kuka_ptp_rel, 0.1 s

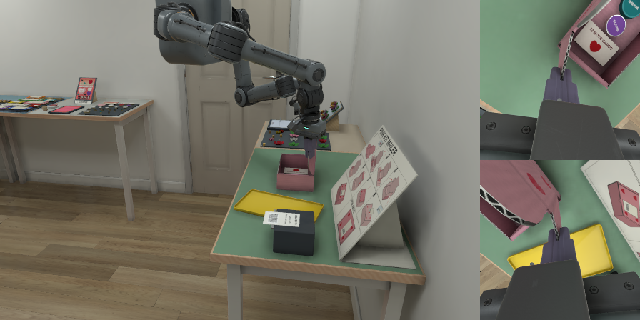R joints 82 30 -104 82 -64 -1 64, 535 -150 163, 3 14 -99, 98 -20 0, 2. L joints 5 1 -26 109 65 -100 -81, 448 117 160, 24 -24 -94, -69 -72 0, 2. Torso joints 649. Base. Camera 846 -1294 605, -42 83 -37, 89 45 -1

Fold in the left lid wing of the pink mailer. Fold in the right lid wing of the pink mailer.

R: PTP_REL {A1 -0.52, A2 0.36, A3 0.73, A4 1.13, A5 -0.30, A6 -1.39, A7 4.49}
R: GRIP(0.4)
L: PTP_REL {A1 0.31, A2 1.40, A3 -2.67, A4 0.46, A5 1.85, A6 1.04, A7 4.84}
L: GRIP(0.0)
